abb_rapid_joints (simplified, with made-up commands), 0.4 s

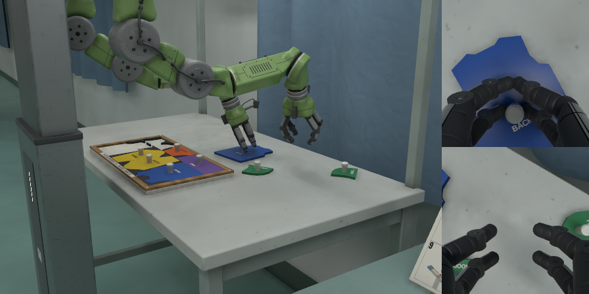R joints 5 -7 50 57 45 -97 81, 592 -179 110, 34 23 -91, 56 -83 0, 40, tips 18 -28 147, 18 28 147, -18 28 147, -18 -28 147. L joints -16 -15 56 45 23 -76 106, 551 56 34, 35 -13 -93, -35 -94 0, 0, tips 18 4 147, 18 -9 147, -18 -16 147, -18 16 147. Torso joints 803. Base. Camera -359 -1304 491, 49 83 -27, 86 -51 -2
T_ROB_R: MoveAbsJ [5.2,-7.3,50.2,57.0,44.7,-97.1,80.6], v10, fine, tool0;
T_ROB_R: g_MoveTo 39.9;
T_ROB_R: Set_thumb [18.4,-27.8,146.5];
T_ROB_R: Set_index [18.4,28.0,146.5];
T_ROB_R: Set_middle [-18.4,28.2,146.6];
T_ROB_R: Set_ring [-18.4,-28.4,146.8];
T_ROB_L: MoveAbsJ [-15.9,-15.0,56.1,45.2,23.2,-75.9,106.0], v10, fine, tool0;
T_ROB_L: g_MoveTo 0.0;
T_ROB_L: Set_thumb [18.4,3.6,146.7];
T_ROB_L: Set_index [18.4,-8.7,146.7];
T_ROB_L: Set_middle [-18.4,-16.3,146.5];
T_ROB_L: Set_ring [-18.4,15.7,146.7];
Set_torso [802.9];
Set_base [0.0,0.0,0.0];

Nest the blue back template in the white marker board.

T_ROB_R: g_MoveTo 39.5;
T_ROB_R: Set_thumb [18.4,-28.2,146.6];
T_ROB_R: Set_index [18.4,28.0,146.6];
T_ROB_R: Set_middle [-18.4,28.3,146.6];
T_ROB_R: Set_ring [-18.4,-28.5,146.7];
T_ROB_L: MoveAbsJ [-15.9,-18.3,62.4,48.0,25.7,-83.0,108.8], v100, fine, tool0;
T_ROB_L: Set_thumb [18.4,0.5,144.7];
T_ROB_L: Set_index [18.4,-3.9,144.7];
T_ROB_L: Set_middle [-18.4,-10.7,144.8];
T_ROB_L: Set_ring [-18.4,10.1,144.9];
Set_base [-0.1,0.1,0.0];
